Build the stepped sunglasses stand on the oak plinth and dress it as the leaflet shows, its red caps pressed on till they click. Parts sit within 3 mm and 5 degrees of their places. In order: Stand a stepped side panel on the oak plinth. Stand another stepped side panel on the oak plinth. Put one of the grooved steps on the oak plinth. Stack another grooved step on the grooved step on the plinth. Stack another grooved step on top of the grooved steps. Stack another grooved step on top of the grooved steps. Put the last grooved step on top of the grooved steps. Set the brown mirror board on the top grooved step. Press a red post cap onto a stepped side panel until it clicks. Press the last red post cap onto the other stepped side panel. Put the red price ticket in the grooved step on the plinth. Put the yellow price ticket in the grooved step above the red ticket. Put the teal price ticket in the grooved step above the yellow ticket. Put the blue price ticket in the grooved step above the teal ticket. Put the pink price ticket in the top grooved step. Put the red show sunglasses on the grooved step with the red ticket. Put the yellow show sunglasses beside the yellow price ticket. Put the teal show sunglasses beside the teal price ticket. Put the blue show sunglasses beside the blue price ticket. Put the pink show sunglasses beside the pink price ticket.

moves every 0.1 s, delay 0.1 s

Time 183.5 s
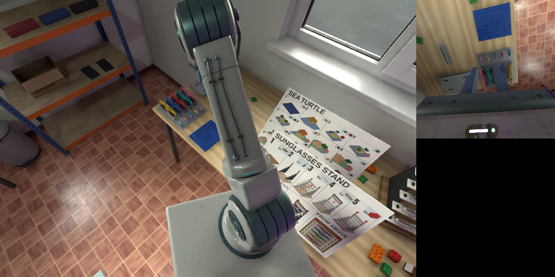C557 R495645420500600500421500439029e499547341 E486557

R501500500 B510501528
B507501521
B504501515
R501500500500501500500
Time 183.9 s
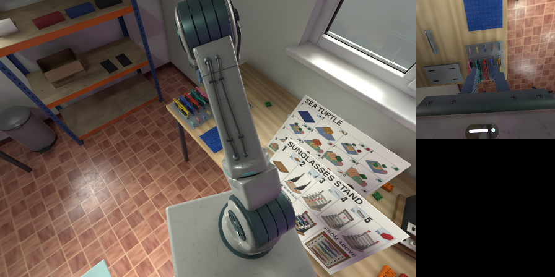C557 R495645420500600500421500439029e500547341 E486557

hold
hold
hold
R498519500 B500500500
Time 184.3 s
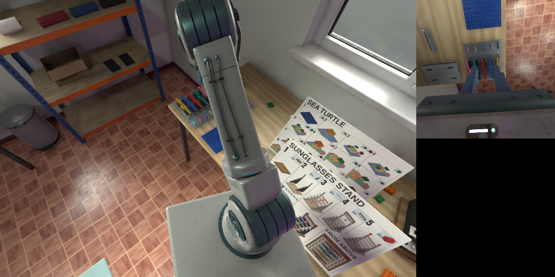C557 R495645420500600500420500439029e500547341 E486557

R495538500500500500495
R493549501500499500500
R493551501500499500495
R494553500
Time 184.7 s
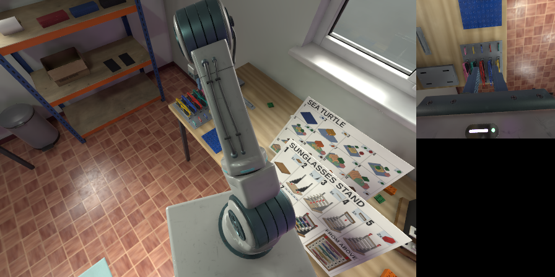C557 R493661420500600500421500439019e497556348 E486557

R493553501501499500497
R493553501
R493553500
R494553499500500501500e493535515
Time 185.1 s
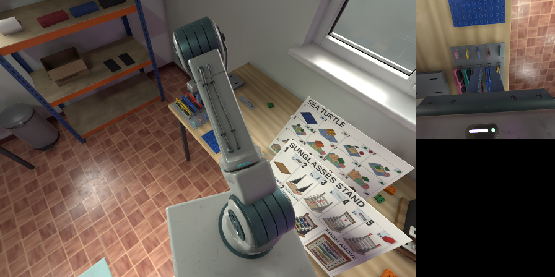C557 R490685420501600500422500438016e495569355 E486557

R494551500
R495543499
R498532500
R499517500
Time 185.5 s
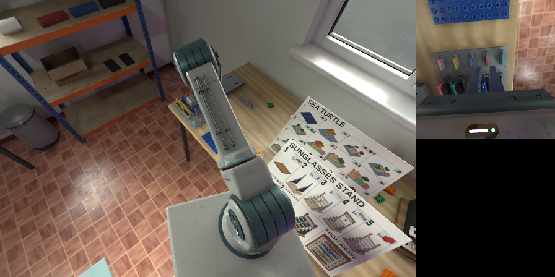C557 R488705420500600499422500438016e493583360 E486557

R500505500
hold
hold
R500506500500499500500
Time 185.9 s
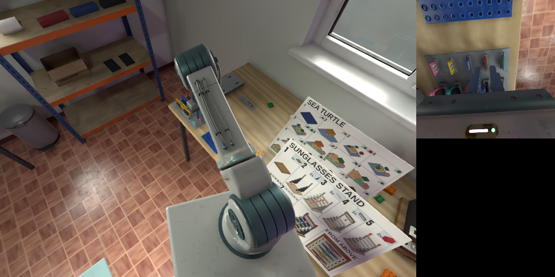C557 R488708420500600500422500438016e493584361 E486557

R500513499
R500514499
R500511500
R500506500
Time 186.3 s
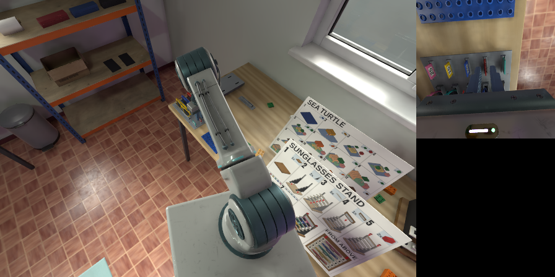C557 R488712420500600500422500437016e493588362 E486557

hold
hold
R500500500500500500484
hold
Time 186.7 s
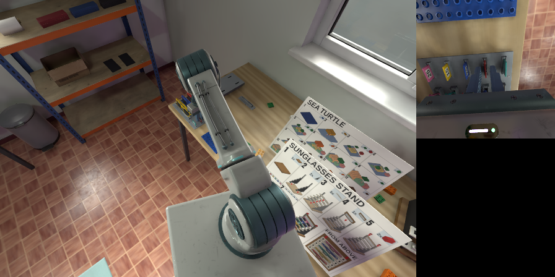C557 R488713420500600500422500437002e493588362 E486557

hold
hold
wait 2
R501495500
R501489499
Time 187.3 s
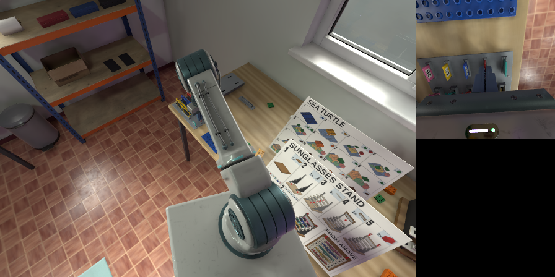C557 R488713420500600500422500437001e493588362 E486557

R503486498
R506487497
R511490495
R514491493
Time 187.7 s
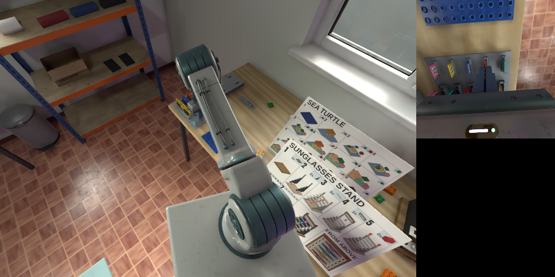C557 R491707419500600500422500437001e495582361 E486557

R515491491500499500500
R515490491500498500500
R519490489500495500500
R524488487500492500500
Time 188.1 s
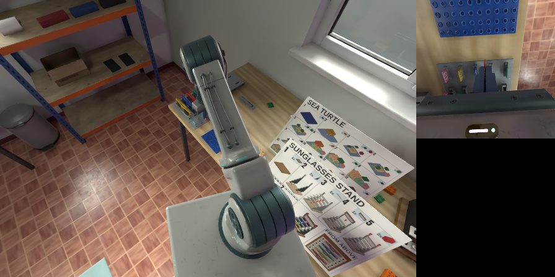C557 R496704415500600500424500435001e499575360 E486557

R532483483499489500500
R538479479499486499500
R541477477500485500500
R541477477500485500500
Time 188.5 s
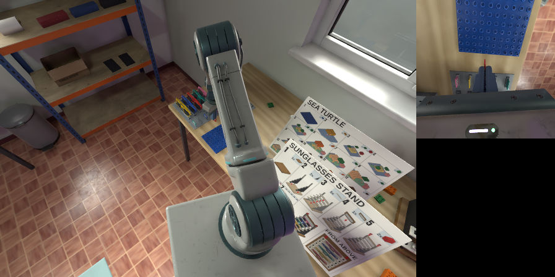C557 R511696407500600500437500423001e511563357 E486557

R542478477500485500500
R542478476499485500500e530474485
R542477476499485500500
R541477477500484500500
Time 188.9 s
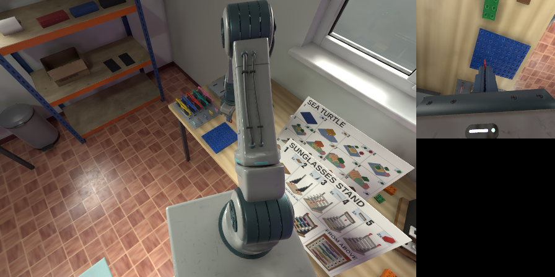C557 R531685396500600500458500409001e525551351 E486557

R541477477500484500500
R542477476499485500500
R541477476499485500500
R541477476500485500500
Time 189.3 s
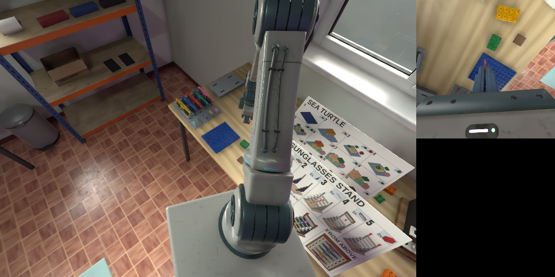C557 R547676388500600500478500402001e539541341 E486557

R541477476500485500500
R541478475500485499500
R539479476500489500500
R537480477499493500500
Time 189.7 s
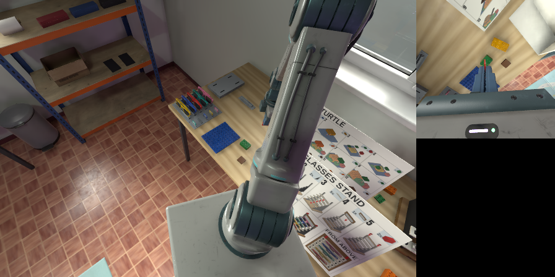C557 R567665376500600501501501400001e550534329 E486557

R530484481
R521489487
R511494494
R504498498
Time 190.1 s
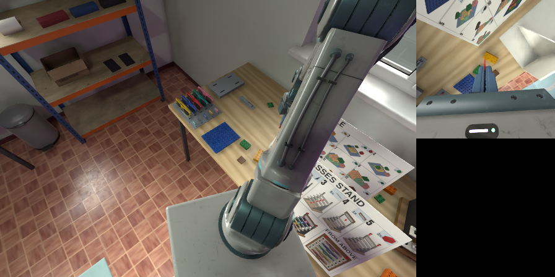C557 R576660370500600500504500400001e553531322 E486557

hold
hold
B500500499
B498500492
B494500478
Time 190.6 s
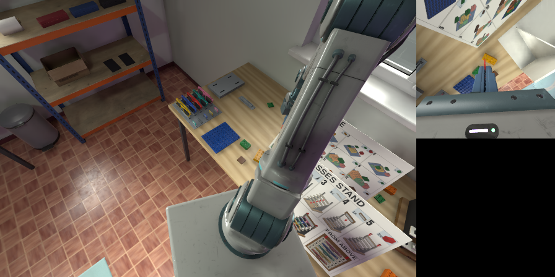C557 R577660370500600500504500400001e554531322 E486557

B489500462
R502499499 B485501449
R501500499501500500500 B482501439
R501500499 B481501432
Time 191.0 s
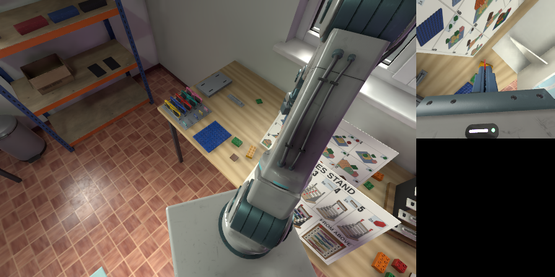C557 R577660370500600500504500400001e555531321 E486557

B480501430
B480501429
B480501433
B482501440
